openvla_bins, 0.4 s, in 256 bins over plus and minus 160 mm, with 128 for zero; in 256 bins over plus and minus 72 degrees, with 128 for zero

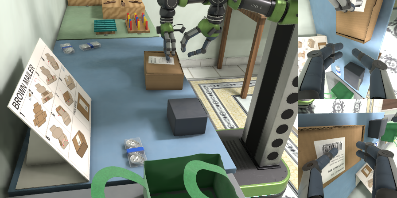R 89 -196 1249, 8 98 -19, 14 -19 -97, 41, tips 0 -30 146, 12 28 146, -12 27 146. L 153 -192 1118, -66 65 37, 75 53 39, 19, tips 0 19 145, 12 -18 146, -12 -18 147. Base. Camera 1416, 2 -84 -54

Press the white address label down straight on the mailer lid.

133 128 128 128 128 128 109 128 129 127 128 128 128 128 128 128 128 128 128 128 128 128 40 128 128 128 128 128 128 128 128 128 128 128 128
